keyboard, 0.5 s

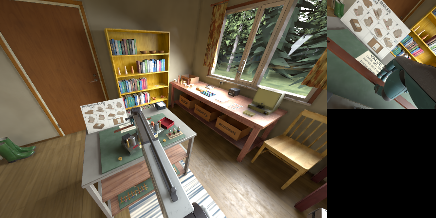R -296 668 843, 1 100 3, -57 -2 82, 16, tips 15 30 122, 24 61 123, 6 61 123, -8 28 64, -17 31 57. Base. Camera 797, 0 51 86, 100 0 0

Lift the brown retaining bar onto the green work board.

> a33 f52 w26 i1 e4 l1 x15
